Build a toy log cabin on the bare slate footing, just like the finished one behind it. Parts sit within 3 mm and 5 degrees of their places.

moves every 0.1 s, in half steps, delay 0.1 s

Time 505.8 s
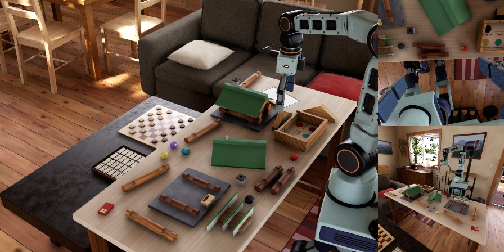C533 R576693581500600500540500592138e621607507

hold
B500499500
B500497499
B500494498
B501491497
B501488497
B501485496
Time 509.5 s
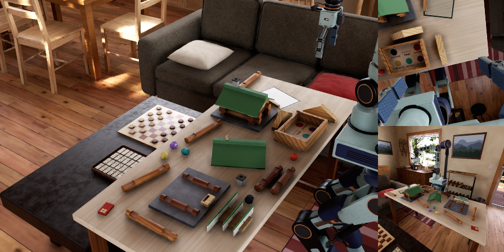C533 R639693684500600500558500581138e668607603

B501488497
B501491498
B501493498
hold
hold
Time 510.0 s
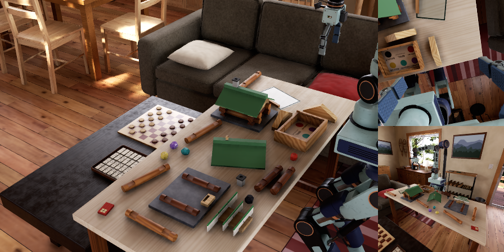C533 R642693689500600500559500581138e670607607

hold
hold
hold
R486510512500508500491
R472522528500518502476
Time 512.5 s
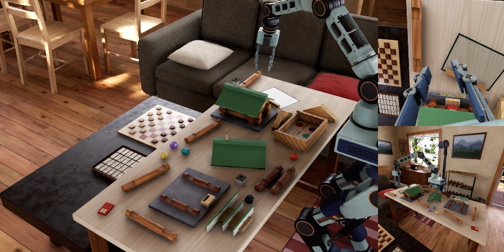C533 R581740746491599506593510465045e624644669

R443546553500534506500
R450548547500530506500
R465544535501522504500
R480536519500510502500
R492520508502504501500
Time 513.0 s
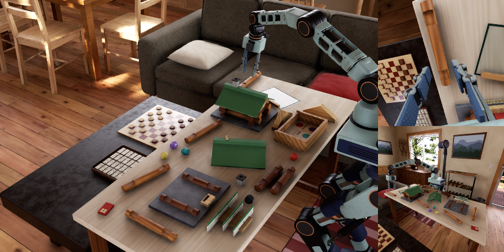C533 R568752758490599507580513442045e617665678

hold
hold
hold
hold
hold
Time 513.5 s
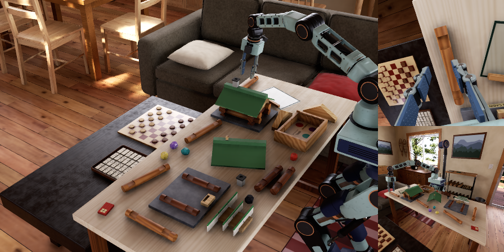C533 R567754758489599508580514441045e617665678

R490500478498500500496
R480502451498498499493
R468500430
R465502418
R472502431500500498500
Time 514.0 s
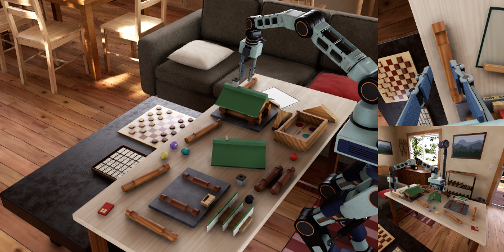C533 R562754747489599507580513442038e614656670

R483502455497500497500
R490502478
hold
hold
hold
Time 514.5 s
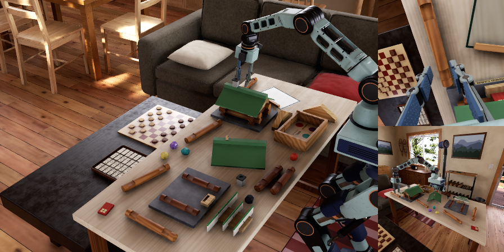C533 R559755738491599506581511442038e612654666

R498520500
R498540500
R496544501
R498534500
R498528500
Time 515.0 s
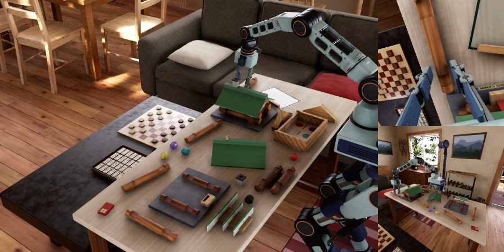C533 R558763738491599506581511442038e610658668

R499526502
R499516502
hold
hold
R500500500500500500479
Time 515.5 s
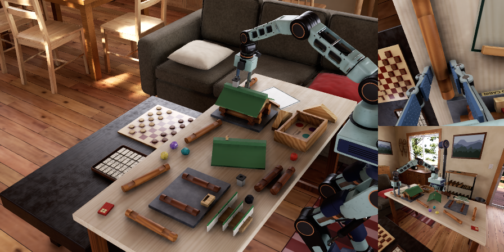C533 R558766739491599506581511442038e610660669

R500500500
hold
hold
hold
hold
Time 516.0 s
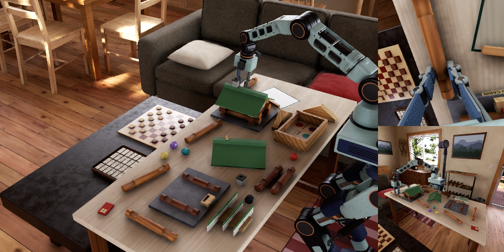C533 R558766739491599506581511442026e610660669

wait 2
R500476500
R500448500
R500418500
R501404498
R504398484
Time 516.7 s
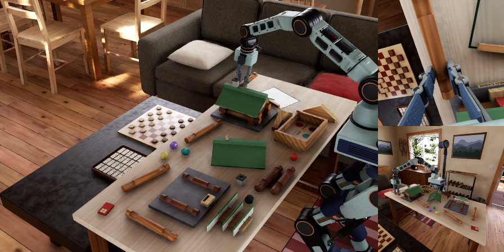C533 R558753739491599506581511442026e612652666

R509404469500500498500
R514414449497498497500
R519422434497498495500
R521428427497500495500
R520430423497500495500
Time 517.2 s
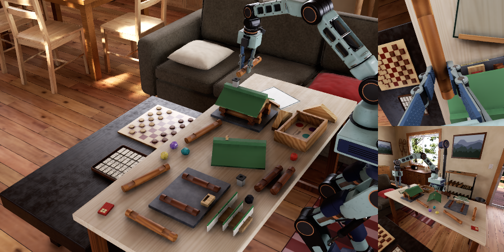C533 R562730726493600505581509442026e618635653

R523444418494500493500
R525460409494500493500
R527484403494498493500
R527504401494498493500
R527518401494500491500
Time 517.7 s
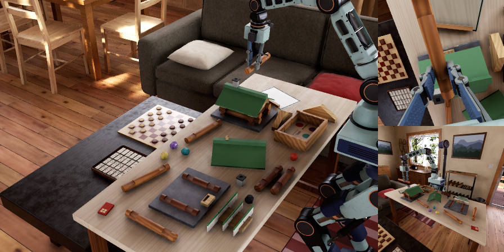C533 R569719700498600502582503443026e627622637

R529520400494500491500
R528520398494500493500
R528520398494498493500
R528520398496498493500
R527522401494500493500
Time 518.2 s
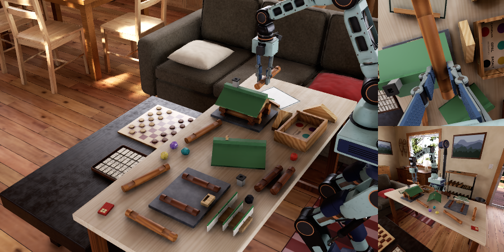C533 R577725672505600498582495443026e635615625

R524526407495500495500
R524532416495500495500
R519528434497500495500
R512520456
R505512478
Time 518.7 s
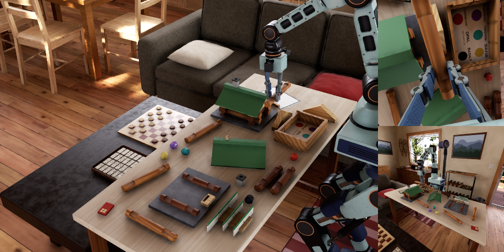C533 R582732653509600495582490444026e639612620

hold
hold
hold
hold
B500502500
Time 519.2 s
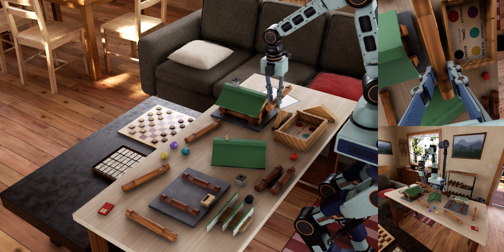C533 R583732652509599495582490444026e639612620

B500505500
B500508500
B500510500
B500512500
B500514500
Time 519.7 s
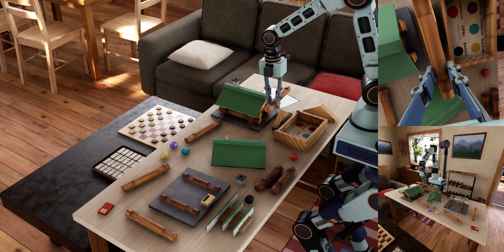C533 R580732648509599495582490444026e637612616

B500516500
B500519500
B500521500
B500523500
B500525500
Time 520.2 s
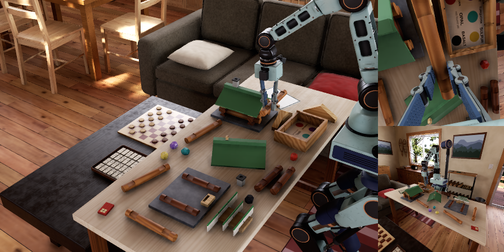C533 R573732639509599495582490444026e630612608

B500527500
B500529500
B500530500
B500531500
B500533500
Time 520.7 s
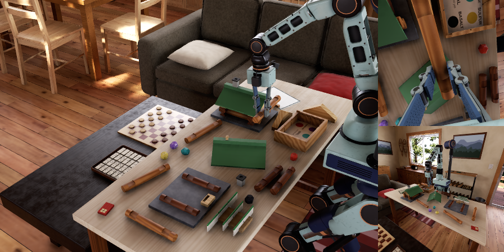C533 R563732626509599495582490444026e621612595

B500535500
B500536500
B500537500
B500539499
B500539499
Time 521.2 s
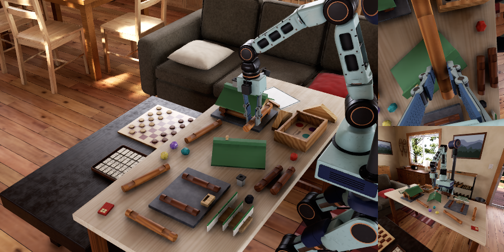C533 R551733610509599495582490443026e609612579

B500539500
B500540500
B500540500
B500540500
B500540500
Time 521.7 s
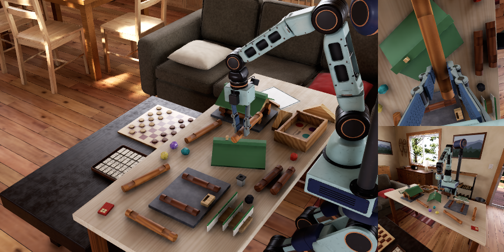C533 R539732593509599495582490444026e597612562

B500541500
B500540500
B500540500
B500539500
B500539500
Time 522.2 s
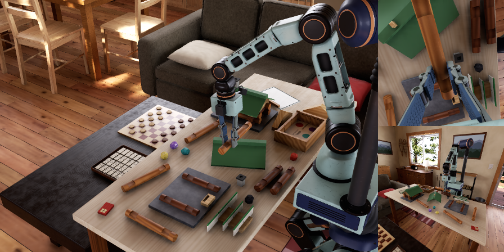C533 R526732575509599495582490443026e584612545

B500537500
B500536500
B500535500
B500535500
B501533500
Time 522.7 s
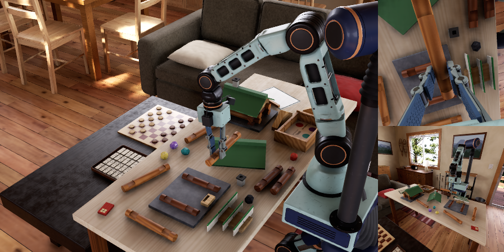C533 R515732561509599495582490443026e572612529

B501532500
B500530500
B499528500
B500527500
B500524500
